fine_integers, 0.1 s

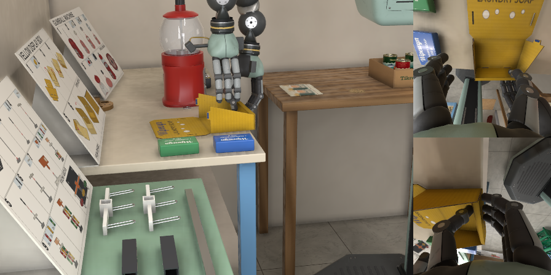R 430 -61 30, 12 17 -98, -96 -24 -16, 14, tips 0 -25 144, 23 7 146, 0 7 146, -23 7 146. L 483 57 113, 1 -3 -100, 19 -98 3, 117, tips 0 69 145, 23 -68 147, 0 -65 147, -23 -64 147. Base. Camera 456 1525 460, 5 -95 -31, -100 -4 -3
43020,-6147,3040,-23238,17836,155,1387,0,-2453,14445,2303,716,14613,0,705,14608,-2303,651,14640,48269,5710,11274,30949,3015,85,11663,0,6895,14530,2303,-6821,14657,0,-6538,14682,-2303,-6400,14654,0,0,0

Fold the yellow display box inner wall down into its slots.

44227,-5611,2988,-22901,18226,46,0,0,-1319,14080,2303,85,14379,0,162,14396,-2303,-31,14349,47588,6794,11335,30882,2740,124,10944,0,6953,14526,2303,-5775,14654,0,-5535,14680,-2303,-5345,14655,5,-16,-2
